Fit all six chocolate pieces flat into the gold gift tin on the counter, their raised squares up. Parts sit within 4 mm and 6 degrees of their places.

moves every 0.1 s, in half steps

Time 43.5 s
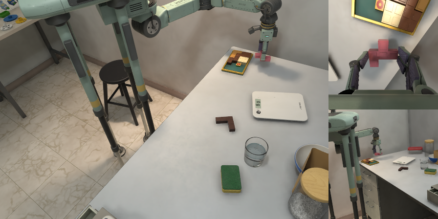C545 R604696530501600500524500597074e536643589

R424500504500608502500e467502545
R424500504500608502500e467502543
R424500504500606502500e467502541
R422502504500610502500e467504539
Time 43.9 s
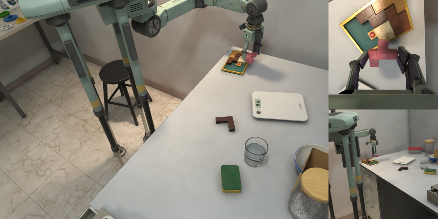C545 R586696531501600500589499546074e529643599

R424504506500610502500e467506535
R426512506500606502500e469510533
R432520503500600502500e468516529
R442528503500584502500e472520526
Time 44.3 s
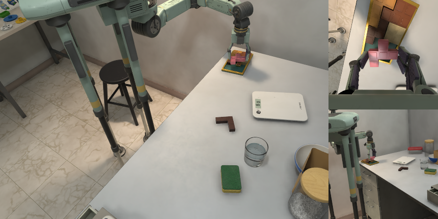C545 R572699532500600500597500474074e522646606

R458526501500562500500
R474524502500536500500
R490512501500516500500
R498504500
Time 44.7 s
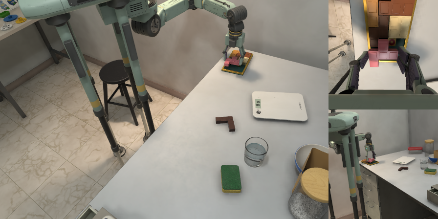C545 R567703532500600500588500453074e518648608

hold
R500500500500500500500
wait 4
R500504500500502500500
R500510500500504500500
R500514500
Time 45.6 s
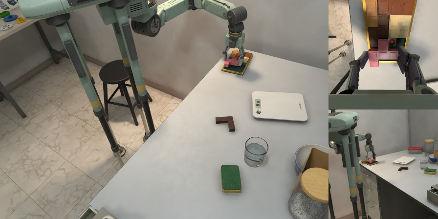C545 R567704532500600500588500452074e518649608

R500516500
R500516500
R500516500
R500514502
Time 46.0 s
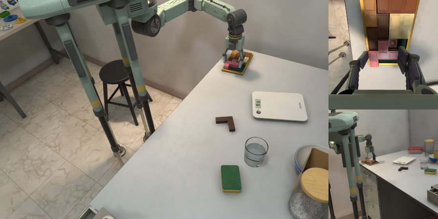C545 R567707532500600500587500451074e518651608

R500512502
R500510500
R500508500500500500510
R500504500500500500506
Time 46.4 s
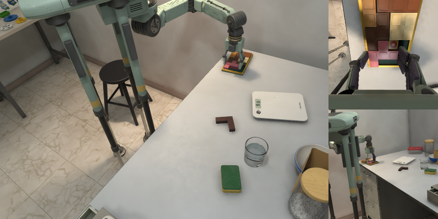C545 R567709532500600500587500451075e518652608

R500500500
hold
hold
hold
R500494500
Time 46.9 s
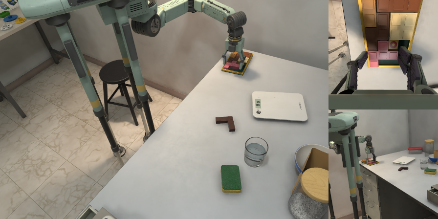C545 R567709532500600500587500452080e518652608

R500486500
R498468496500498500500
R495452486500492500460e511470491
R487446463500478500500
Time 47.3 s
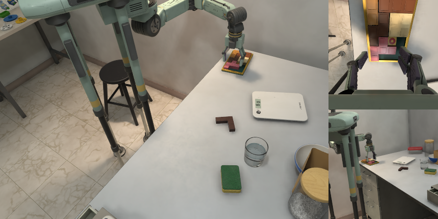C545 R567702530500600500589500455078e519649608

R479450435500460500500
R466468406500442502500
R461484385500430502500e566480428
R456494373500422500500
